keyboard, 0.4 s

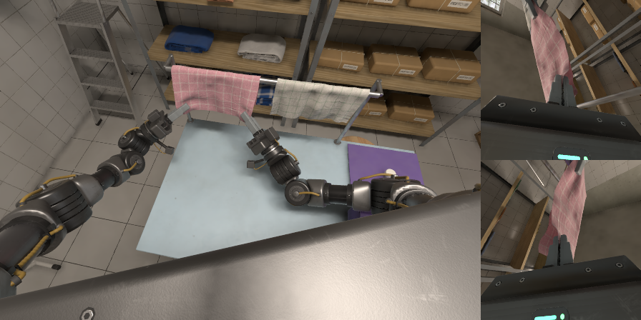R 17 521 460, -58 -38 72, -53 -50 -69, 2. L -179 526 503, 81 -34 47, -28 48 83, 2. Base. Head -12 60. Camera 721, 0 87 50, 100 0 0

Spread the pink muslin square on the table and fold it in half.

R> a4 f8 s23 k5 q4 j5 L> a5 f5 s25 k7 e5 l5 x1
